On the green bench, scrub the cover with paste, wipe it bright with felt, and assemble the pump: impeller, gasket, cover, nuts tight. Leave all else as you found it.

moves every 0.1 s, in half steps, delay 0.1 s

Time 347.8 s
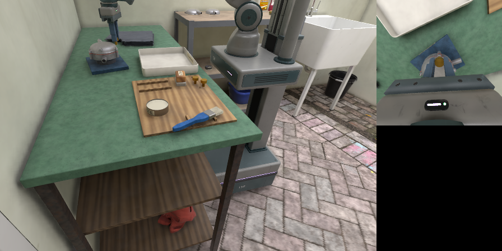C537 R425563487500600500497500400022e502469509

R498508501
R497510500
R497510500
R499510498501500502500
R500510500
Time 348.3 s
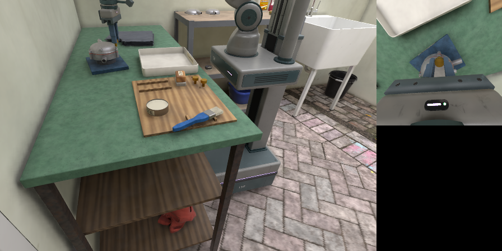C537 R424565487500600500497500400022e501470509

R500508500
R498510501
R500500500
hold
hold
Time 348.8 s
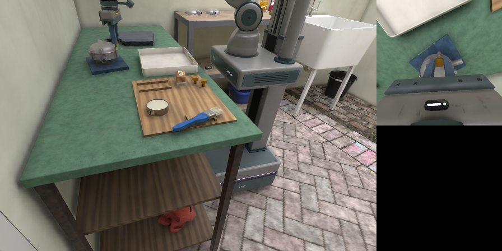C537 R424566487499600500497500400022e501470509

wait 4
R498502501
hold
R500504500
R500504500
hold
hold
hold
R501504502
R503504500
R500504497
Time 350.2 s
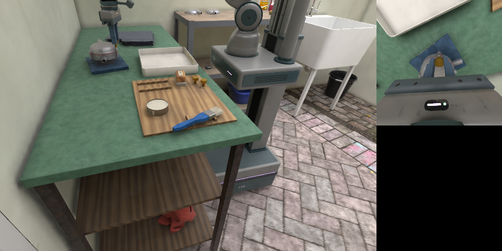C537 R424566487499600500497500400022e501470509

hold
R497504500
R497504500
R497504500
R498504501
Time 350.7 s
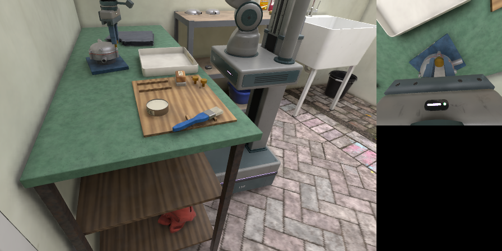C537 R424566487500600500497500400022e501470509

R498504504
R501504504
R501502502
R502500499
R502502499
R502504499
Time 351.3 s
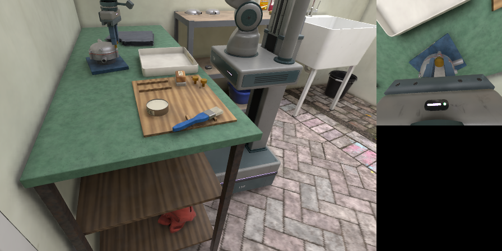C537 R424567487499600500497500400022e501471509

R500504500
R500504500
R502504499
hold
R500506500
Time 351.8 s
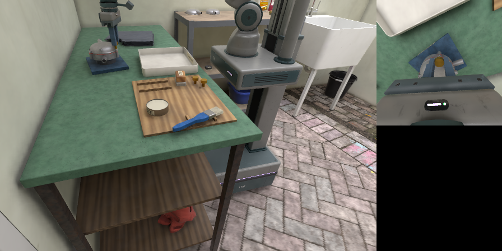C537 R424567487499600500497500400023e500471509

hold
hold
R500504500
hold
hold
R500500500
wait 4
R500500500500550500500
R500500500500600500500
R500500500500624500500
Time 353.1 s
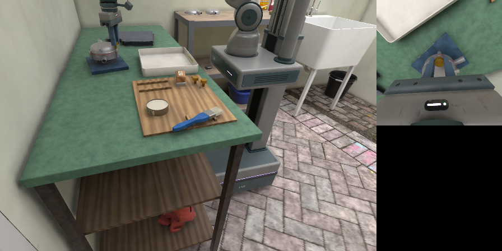C537 R424567487500600500474500403023e500471508

R500498500498624501500
R500498500498626501500
R500498500498626501500
R501498502500626503500
R501498502500626503500
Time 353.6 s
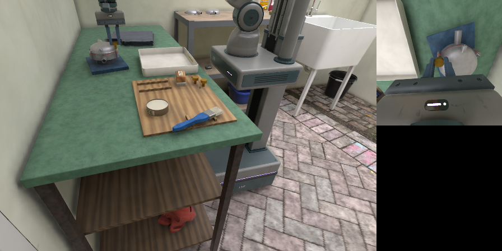C537 R423568487501600500402501480023e501470500

R501496502500626503500
R503496500501626504500
R504496502501626504500
R504496502502626503500e508500457
R504496502501626502500
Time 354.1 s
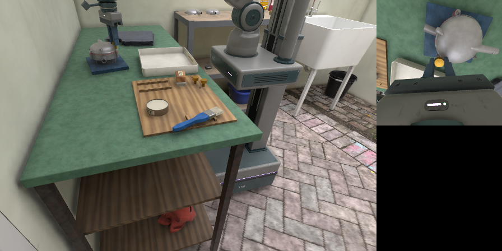C537 R423568487500600499440501580023e502470491

R506494501501626502500
R504494499501626502500
R504494499501624502500
R506494498501624502500
R506492498501626502500
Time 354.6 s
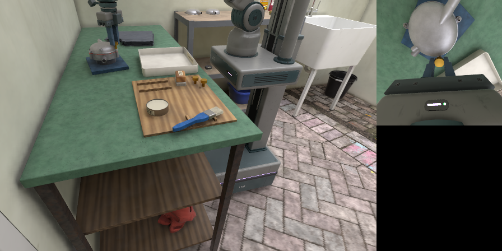C537 R423568488500600499546500589023e503472482

R505492496501626502500
R505490496501626502500e506512456
R504490495500626503500e504514455
R504490495500624503500
R504488495500624503500
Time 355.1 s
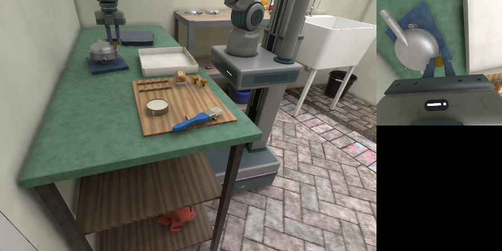C537 R423568488501600500600499497023e503475472

R503488493500626503500
R501486494500626503500
R501486494501616504500
R501486494501576504500
hold
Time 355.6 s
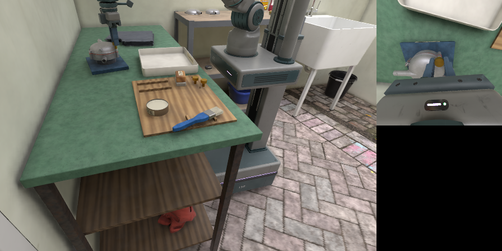C537 R424569488501600499546499411023e503480464

hold
hold
R502498499500500500500
hold
hold
hold
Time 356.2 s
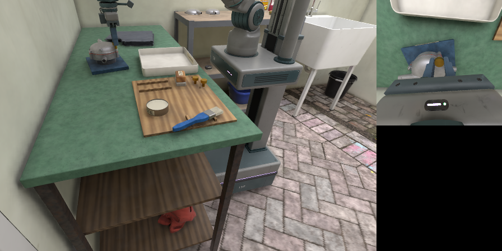C537 R424569488501600499540499408023e503481463

R500500500500500500500
hold
hold
hold
R500500500500500500510
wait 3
R500498500501486502500
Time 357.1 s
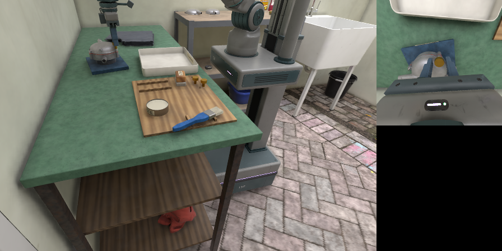C537 R424569488501600499539499408033e503481463

R500496497501442502500
R499494496501400502500
R499496498500378500500
R500498500502374499500
R500500500502374499500
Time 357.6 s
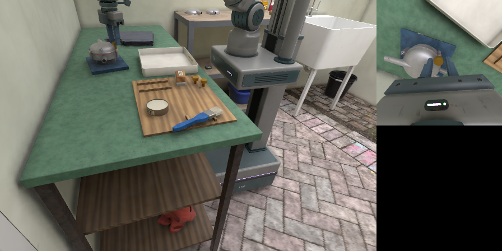C537 R424568487500600500584500446033e504477467

R500500500502374499500
R501500502500374497500
R501500502500376497500
R500500500499376498500e498488531
R500500500500374500500
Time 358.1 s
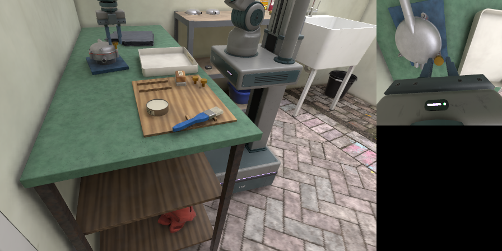C537 R424568487500600500585499552033e503473477

R501500502502374499500
R501500502502374499500
R498500501502374499500
R500500500500374497500
R500500500500376497500
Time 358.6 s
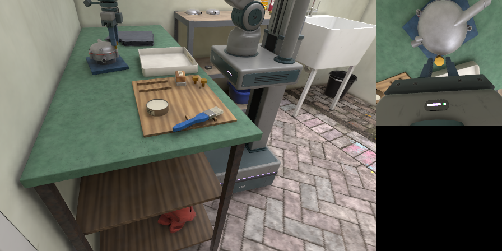C537 R424568487500600500490500599033e503470486

R500500500499376498500
R500500500500374500500
R501500502500374500500
R501500502502374499500
R500502500502374499500
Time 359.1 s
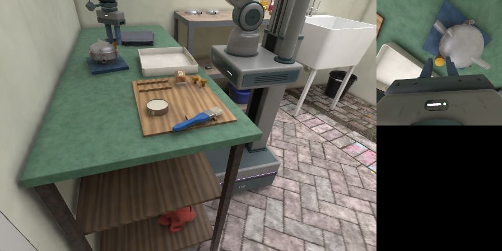C537 R424568487500600500406500534033e502469495

R500502500502374499500
R500500500499376498500e497504530
R500500500499376498500
R500502500502374499500
R500502500502374499500
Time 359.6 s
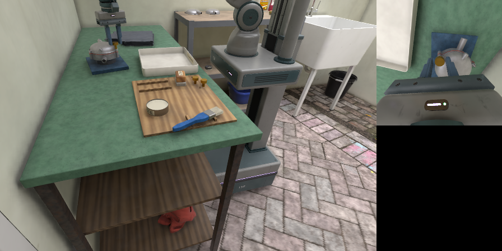C537 R424567487500600500428500431033e501470504

R500500500499386498467
R500500500499428498500
hold
hold
R501500502500512500500
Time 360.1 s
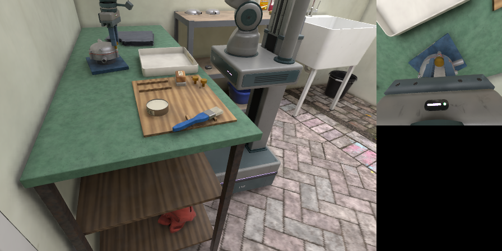C537 R423568487500600500497500400023e499472510

R501500502500556500500
R501500502500600500500
R501498502500622503500
R501498502500626503500
R501498502500628503500
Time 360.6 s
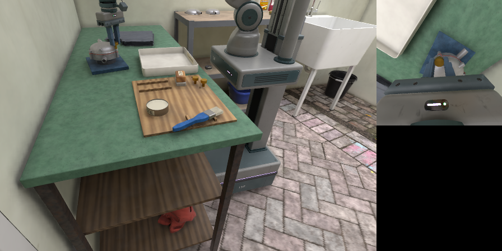C537 R423568487501600500443500418023e500471506

R501498502500628503500
R501498502500628503500
R501498502501628504500
R501496502502628503500
R503496500502628503500
